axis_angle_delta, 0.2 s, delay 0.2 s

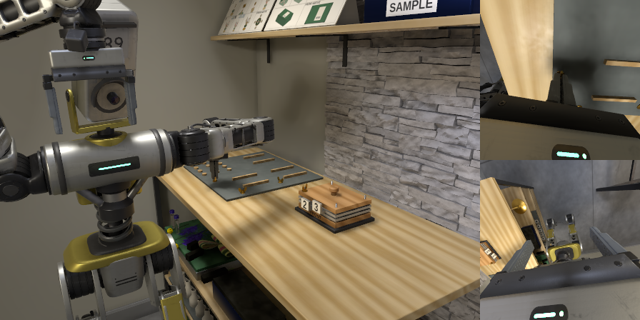R 337 -52 452, 0 0 -100, 0 -100 0, 110. L -329 445 59, 0 0 -100, 18 98 0, 3. Base. Camera 1023 -130 571, -85 44 -29, 47 88 -4

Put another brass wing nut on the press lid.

right position: 0.0 0.0 0.0
left position: 4.2 2.5 4.7; rotation: 0.05 0.02 -1.00 0.5; gripper: 0.0
base: 0.0 0.0 0.0
